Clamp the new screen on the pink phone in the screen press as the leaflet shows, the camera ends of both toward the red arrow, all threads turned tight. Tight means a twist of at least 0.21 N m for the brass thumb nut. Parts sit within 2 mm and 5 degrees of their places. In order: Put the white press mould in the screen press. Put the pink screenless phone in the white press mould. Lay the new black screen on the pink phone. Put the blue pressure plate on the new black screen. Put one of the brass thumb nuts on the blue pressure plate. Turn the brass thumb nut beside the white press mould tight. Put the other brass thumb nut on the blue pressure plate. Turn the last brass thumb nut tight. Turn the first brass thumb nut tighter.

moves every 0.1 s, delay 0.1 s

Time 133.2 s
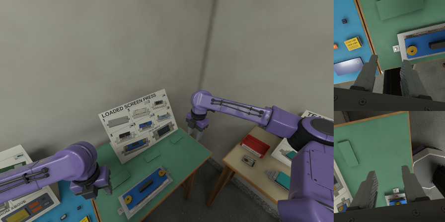C538 R536629362500600500563500423043e602571310 L444631297500600500596500527042e375572249

hold
hold
hold
hold
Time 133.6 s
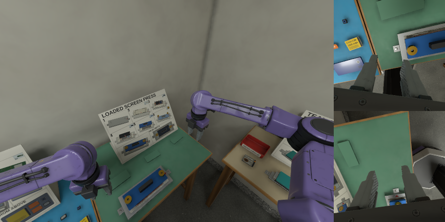C538 R536629362500600500563500423043e602571310 L444631297500600500596500527042e375572249

hold
hold
hold
hold
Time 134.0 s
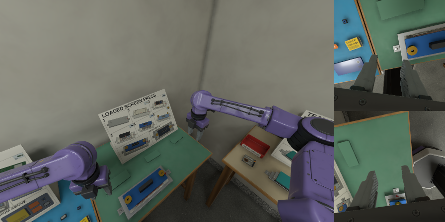C538 R536629362500600500563500423043e602571310 L444631297500600500596500527042e375572249

done
